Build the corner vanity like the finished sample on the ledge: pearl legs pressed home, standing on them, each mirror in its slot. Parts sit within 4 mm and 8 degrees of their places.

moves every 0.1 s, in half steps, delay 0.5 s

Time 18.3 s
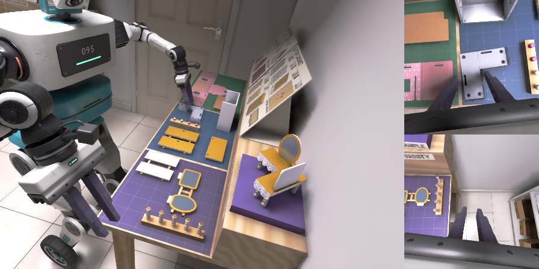C536 R469616314544588485463502407026e373588310 L507657518534594495485500401069e428590573

hold
L500500500500500500460
L500500500500500500460
L500500500500500500460
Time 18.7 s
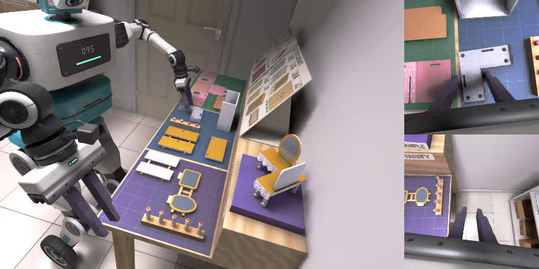C536 R469616314544588485463502407026e373588310 L507662519534594495485500401069e430587573

hold
L500500500500500500460
L500500500500500500490
L500500500500500500490
L500500500500500500490
hold
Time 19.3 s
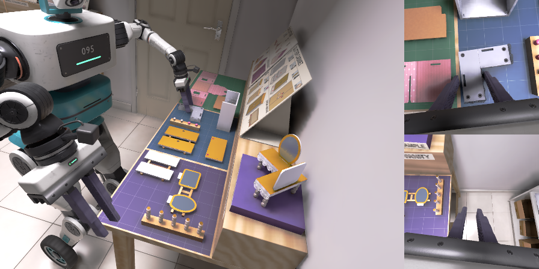C536 R469616314544588485463502407026e373588310 L506662519534594495485500401055e430587573

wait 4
L502474500
L501450494
L506438469500504500500
L511436440500508500500
L510444418502512500500
L506456406500512500500
L504468401500512500500
